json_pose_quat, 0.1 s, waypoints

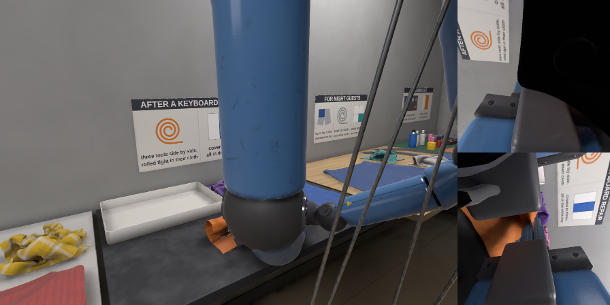R 455 -105 51, 97 14 -19, 19 2 98, 6. L 468 0 47, 98 0 -19, -19 0 -98, 22. Base. Camera -127 381 388, 84 -50 -20, -51 -86 -4
{"right": {"position": [0.455, -0.105, 0.051], "rotation": [0.415, 0.510, 0.580, 0.481], "gripper": 0.006}, "left": {"position": [0.468, 0.000, 0.047], "rotation": [0.449, -0.545, 0.548, -0.449], "gripper": 0.022}, "base": [0.000, 0.000, 0.000]}

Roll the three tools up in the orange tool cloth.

{"right": {"position": [0.455, -0.104, 0.051], "rotation": [0.416, 0.510, 0.578, 0.483], "gripper": 0.007}, "left": {"position": [0.468, 0.000, 0.046], "rotation": [0.450, -0.544, 0.547, -0.450], "gripper": 0.020}}
